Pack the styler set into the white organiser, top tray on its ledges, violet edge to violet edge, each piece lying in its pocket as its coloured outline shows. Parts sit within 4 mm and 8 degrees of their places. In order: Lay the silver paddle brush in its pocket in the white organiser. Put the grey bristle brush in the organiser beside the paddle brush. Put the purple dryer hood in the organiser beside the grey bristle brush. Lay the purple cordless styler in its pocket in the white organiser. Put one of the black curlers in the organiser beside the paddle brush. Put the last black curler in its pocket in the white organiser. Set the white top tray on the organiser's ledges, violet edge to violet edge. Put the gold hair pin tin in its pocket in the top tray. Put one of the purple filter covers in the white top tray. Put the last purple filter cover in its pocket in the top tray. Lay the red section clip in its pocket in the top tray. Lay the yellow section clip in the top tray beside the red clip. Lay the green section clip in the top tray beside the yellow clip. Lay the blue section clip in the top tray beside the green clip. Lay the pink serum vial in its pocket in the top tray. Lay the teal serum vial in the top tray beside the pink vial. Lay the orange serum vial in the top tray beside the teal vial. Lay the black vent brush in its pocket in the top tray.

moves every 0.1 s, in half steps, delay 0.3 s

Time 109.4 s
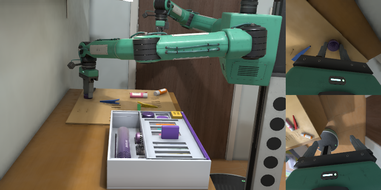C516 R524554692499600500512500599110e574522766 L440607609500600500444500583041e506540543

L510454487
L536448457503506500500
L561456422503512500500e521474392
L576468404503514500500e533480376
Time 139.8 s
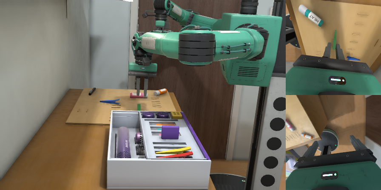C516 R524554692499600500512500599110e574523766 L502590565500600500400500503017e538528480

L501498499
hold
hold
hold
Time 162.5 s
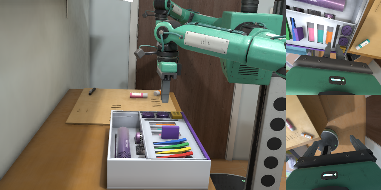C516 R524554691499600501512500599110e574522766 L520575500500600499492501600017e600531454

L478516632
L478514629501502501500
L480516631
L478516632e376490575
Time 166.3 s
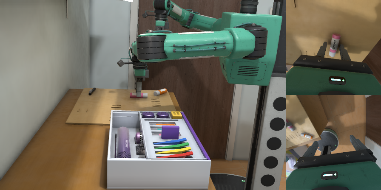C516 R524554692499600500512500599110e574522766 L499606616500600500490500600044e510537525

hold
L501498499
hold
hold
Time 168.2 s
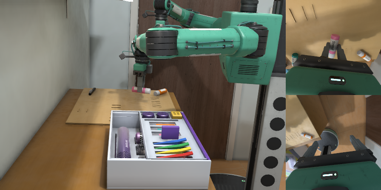C516 R524554692499600500512500599110e574521767 L502595595499600500535500594025e517530507

L520476369499582499500
L522476368497582500500
L522478371497580500500
L520478369499582499500
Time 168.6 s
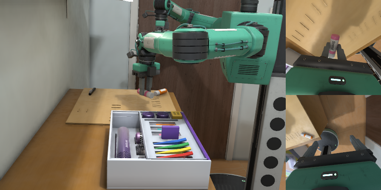C516 R524554692499600500512500599110e574521767 L506590566500600501583500556025e536528482

L522478371499582499500
L522482371497582500500
L522486371499582501500
L520492369499582499500
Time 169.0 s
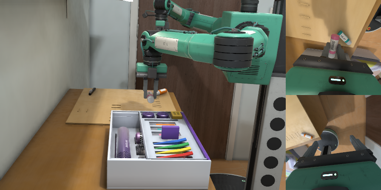C516 R524554691499600500512500599110e574521767 L511586538500600501600500498025e562528464

L522496368499582499500e600512483
L522502371499584499500e592516491
Re496504499 L522506371499582501500e582516496
L520510375499580501500e571512499
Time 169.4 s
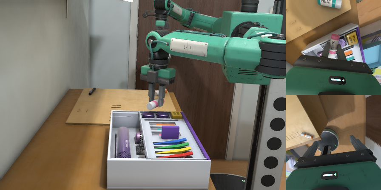C516 R524554691499600500512500599110e574521766 L515583509500600500580500440025e588530455

L519512385499576499500e555510500
L515510412499558499500e533502501
L510504440499538501500e517500503
L507502473497520500500
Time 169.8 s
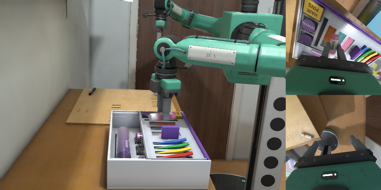C516 R524554691499600500512500599110e574522766 L520585481500600501532501405025e608533454

hold
hold
L501496501
hold
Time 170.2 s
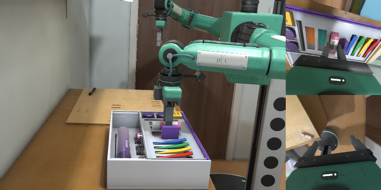C516 R524554691499600501512500599110e574522766 L521587470500600500508500400025e613534454

hold
hold
hold
hold
hold
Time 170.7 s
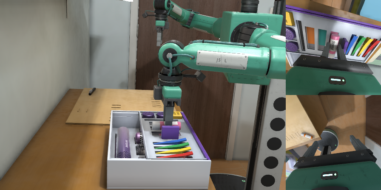C516 R524554691499600500512500599110e574522766 L521587470500600500508500400025e613534454

L501496504
L500496506
hold
hold
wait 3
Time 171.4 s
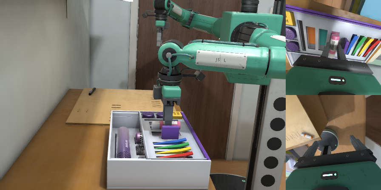C516 R524554691499600500512500599110e574522766 L521587471500600500508500400025e613533454

hold
L504500501500502500500
L506502503500504500500
L506508503
L503512503
L501516501
L501516501
L501510501
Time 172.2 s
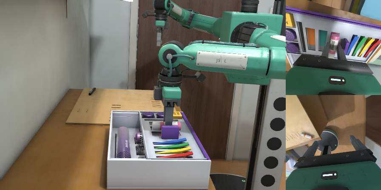C516 R524554691499600500512500599110e574522766 L522588471500600500506500400025e613533454

hold
hold
hold
L504498501500500500510
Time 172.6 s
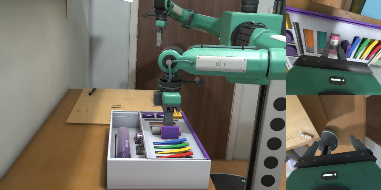C516 R524554691499600500512500599110e574522766 L522592471500600500506500400025e613533454

L504498501500500500504
L501496501
hold
L501492501
L501484501
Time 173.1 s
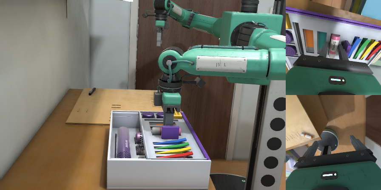C516 R524554691499600500512500599110e574522766 L522592471500600500506500400034e613533454

L503470503
L503456506
L502454532499506501500
L503468575500516500500e479504499
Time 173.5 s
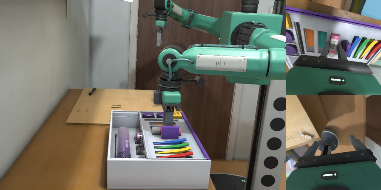C516 R524554691499600500512500599110e574522766 L522590471500600500506500400029e613533454

L505486610500526500500
L504500626500530500500
L505508630501530499500
L505512630503528500500
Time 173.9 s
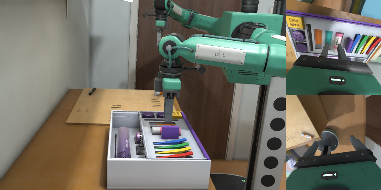C516 R524554691499600501512500599110e574522766 L522582479500600499501499400029e611533454

L507514629501528501500
L507516629501530501500
L507520626501530499500
L505522619501528499500
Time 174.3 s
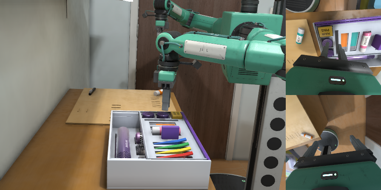C516 R524554691499600500512500599110e574522766 L523584506500600499479499402029e600531454

Re499502499 L506522600503522500500e403492529
L506516572503516500500
L504508542501510501500
hold
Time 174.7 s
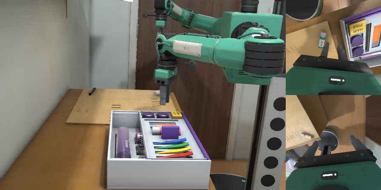C516 R524554691499600501512500599110e574522766 L524588533500600499457499410029e577530458

hold
hold
hold
hold
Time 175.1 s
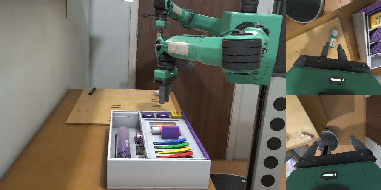C516 R524554692499600500512500599110e574522766 L524591544500600500450500413029e567529462

hold
hold
L501500499
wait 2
L501498501
L501502501500500500515
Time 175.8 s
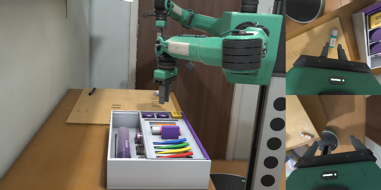C516 R524554692499600500512500599110e574522766 L524591543500600500450500413029e567529461

L500518503
L497538506
L497554506
L501560501
L503550500
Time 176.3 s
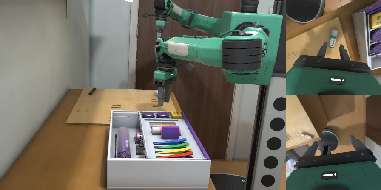C516 R524554692499600500512500599110e574522766 L524593544500600500450500413044e567529462

L503534500
L503516500
hold
hold
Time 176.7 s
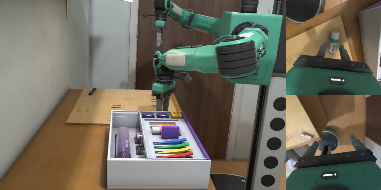C516 R524554691499600500512500599110e574522766 L523605544500600500450500413044e564532463

hold
hold
L500498500500500500479
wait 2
L503498500500500500496
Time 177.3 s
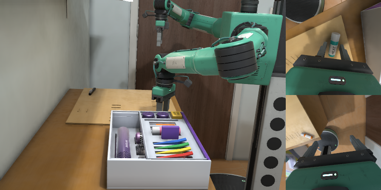C516 R524554692499600500512500599110e574522766 L523607544500600500450500413044e564533463

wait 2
L503486500
L501464499
L500446489500484500500
L500438475500456500500
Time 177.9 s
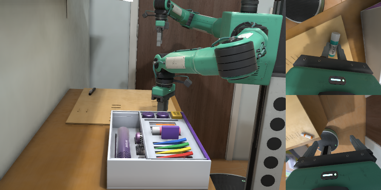C516 R524554692499600500512500599110e574522766 L523607544500600500450500413025e564533463

L501440462500432500500
L499446455500420500500
L499452449499414499500
L499456446497412500500
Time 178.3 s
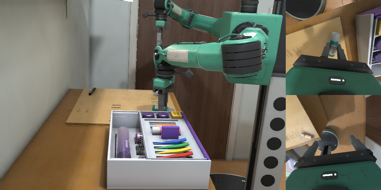C516 R524554692499600500512500599110e574522766 L523597541500600500464500407025e569531461

L499464446499412501500
L500476450500412500500
L500488450500412500500
L499494449500412500500
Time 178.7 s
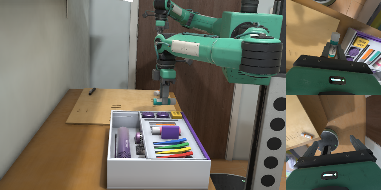C516 R524554691499600500512500599110e574522766 L523586530500600500527500404025e580530457

L499496449500412500500
L500498448499410501500
Re497500500 L502500449497410500500e531510497
L499498449500412500500
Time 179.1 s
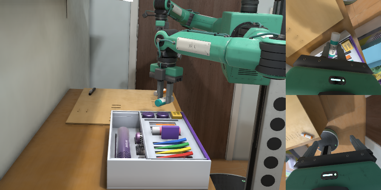C516 R524554691499600500512500599110e574522766 L522583521500600500576500435025e590530455

L499498449500412500500
L500502450500412500500
L500504450499412501500
L499504449499412501500e523506500
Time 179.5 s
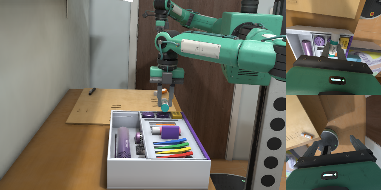C516 R524554691499600500512500599110e574522766 L522583508500600500600500506025e598532454

L500504448499412501500e521508501
L500506448500412500500e520508502
L500506450500414500500
L501508453499418501500
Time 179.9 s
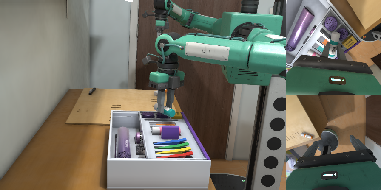C516 R524554691499600500512500599110e574522766 L521584498500600500580500560025e604532454

L502506460499430501500
L501502470500448500500
L501500484500470500500
L501498496500488500500
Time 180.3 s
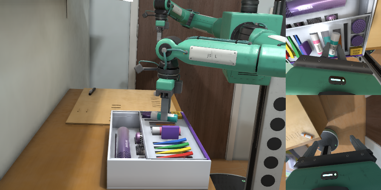C516 R524554691499600501512500599110e574522766 L521586485500600500519500598025e609533454

hold
hold
hold
hold
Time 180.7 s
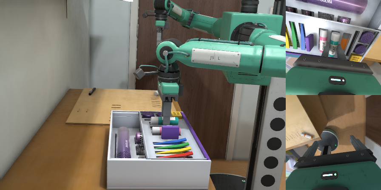C516 R524554691499600500512500599110e574522766 L521587481500600500492500600025e610533454

hold
hold
L503498503
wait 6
L501506501
L504516501
L504520501
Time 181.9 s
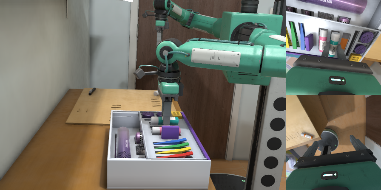C516 R524554691499600500512500599110e574522766 L521587481500600500492500600025e610533454

L503518503
L501510501
hold
hold
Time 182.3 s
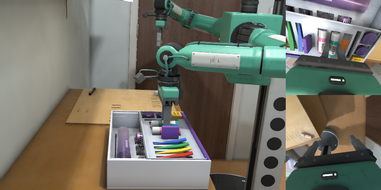C516 R524554691499600500512500599110e574522766 L521591481500600500492500600025e610532454

L501498501500500500510
L501498501500500500504
hold
hold
L503492500
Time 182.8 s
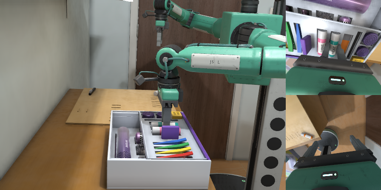C516 R524554691499600500512500599110e574522766 L521591481500600500492500600026e610532454

L503482500
L503470503
L502456507
L502456532500496500500e486506500
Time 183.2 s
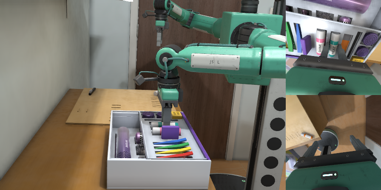C516 R524554691499600500512500599110e574522766 L521591481500600500492500600029e610532454

L503468575500488500500e470504499
L503482606499482501500e453496499
L505496622500482500500e441490501
L508506627500482500500e427490504
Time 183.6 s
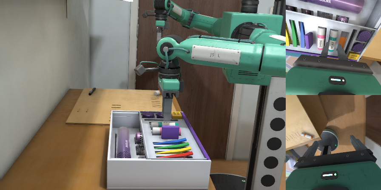C516 R524554691499600501512500599110e574522766 L521583484500600500491500600029e609533454

L507508629501480501500
L508508627503480500500
L507506629503480500500
L507506629501482499500
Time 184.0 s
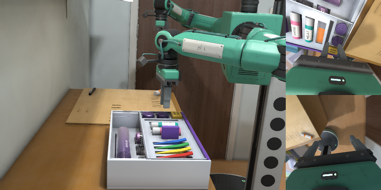C516 R524554691499600501512500599110e574522766 L522582505500600499480501598029e597531454

L505508630503482500500
L507508629501480501500e368484559
L508508627501480501500
L505506627503480500500
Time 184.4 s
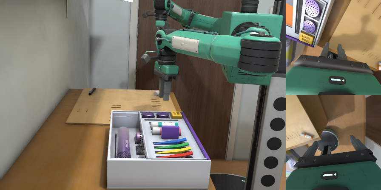C516 R524554691499600501512500599110e574522766 L523584536500600499464501593029e574529459

L507506629501480499500
L505506627500482500500
L507508626501482501500e393496619
L507508626503480500500e408496625
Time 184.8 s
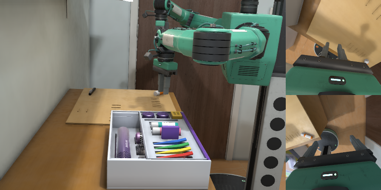C516 R524554692499600500512500599110e574522766 L524586564500600500450500587029e545526474

L507508626503480500500e420500626
L507508626501482501500
L505506624501482501500
L505506622501480501500
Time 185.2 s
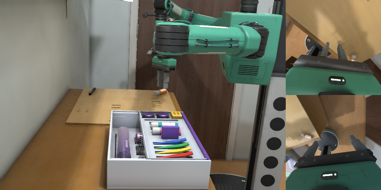C516 R524554692499600500512500599110e574522766 L525588592500600499438501579029e521525500

L505508616501482501500
L503506598503486500500e481506598
L503504569503488500500
L501502540
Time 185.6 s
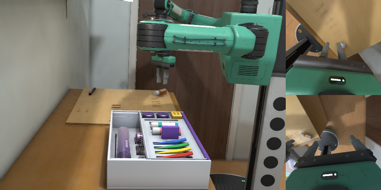C516 R524554692499600500512500599110e574522766 L526590619500600499428501569029e508526529

L500500514501498501500
hold
hold
hold
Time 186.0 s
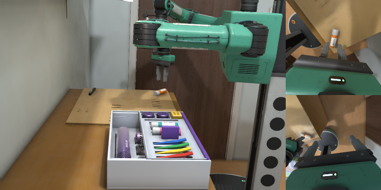C516 R524554692499600500512500599110e574521767 L527591636500600499422501563029e505527546

hold
L501498496
L501500493
hold
hold
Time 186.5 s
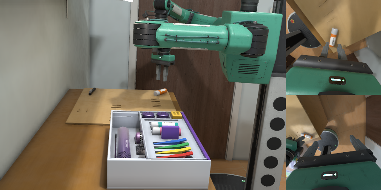C516 R524554692499600500512500599110e574521767 L527591637500600500422500562029e505527547

hold
L503518497500502500515
L504540496500506500500
L504556496
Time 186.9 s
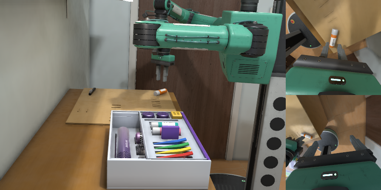C516 R524554692499600500512500599110e574521767 L527591636500600500422500562029e505527546

L503560497
L503550497
L503534497
L501516499
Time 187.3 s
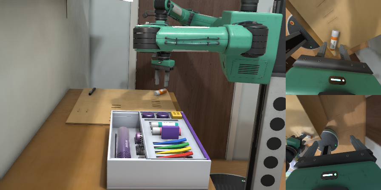C516 R524554692499600500512500599110e574521767 L527597636500600500423500564044e505532546

hold
hold
hold
hold
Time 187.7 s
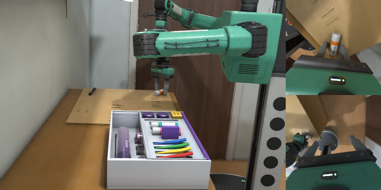C516 R524554692499600500512500599110e574521767 L527607636500600500423500564044e506537547

L503498497500500500479
hold
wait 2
L500486497500500500496
L500464494e498476493
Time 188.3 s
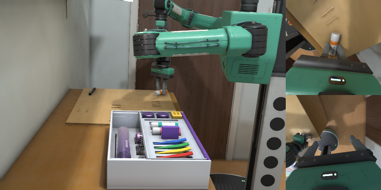C516 R524554692499600500512500599110e574521767 L527607635500600500423500564025e506537547

L498452468501504501500e502468466
L499454424500512500500e508466419
L496462388500516500500
L496472374500520500500
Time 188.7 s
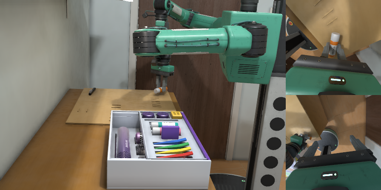C516 R524554692499600500512500599110e574521767 L527602634500600500424500565025e506535546

L496478371499520499500
L496482369499520499500e558484367
L495482367499520499500e572482364
L495482367499522499500
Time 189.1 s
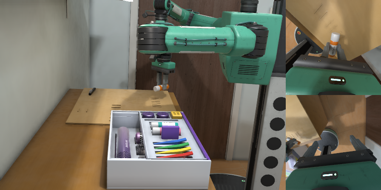C516 R524554692499600500512500599110e574522766 L526595611499600501433499574025e510529523

L495484367499522501500
L495482370499520501500
L496480369499520499500
L495482370499520499500
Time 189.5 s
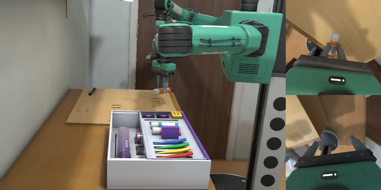C516 R524554692499600500512500599110e574521767 L525591582500600500445500584025e526526493

L493482369497520500500
L495482370497520500500
L495482370499520501500
L495482370499520501500
